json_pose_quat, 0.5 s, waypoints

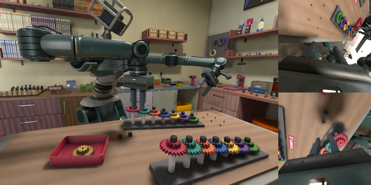R 425 -244 119, 0 1 -100, -100 8 0, 29. L 585 181 136, -33 -59 -74, -38 -64 67, 60. Base. Camera 698 -660 278, -53 82 -20, 84 55 2
{"right": {"position": [0.425, -0.244, 0.119], "rotation": [0.005, -0.677, 0.736, 0.005], "gripper": 0.029}, "left": {"position": [0.585, 0.181, 0.136], "rotation": [0.349, 0.900, -0.244, -0.087], "gripper": 0.060}, "base": [0.000, 0.000, 0.000]}

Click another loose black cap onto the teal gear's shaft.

{"right": {"position": [0.417, -0.284, 0.050], "rotation": [0.002, -0.677, 0.736, 0.003]}, "left": {"position": [0.585, 0.180, 0.135], "rotation": [0.346, 0.902, -0.245, -0.085]}, "base": [0.000, 0.000, 0.001]}
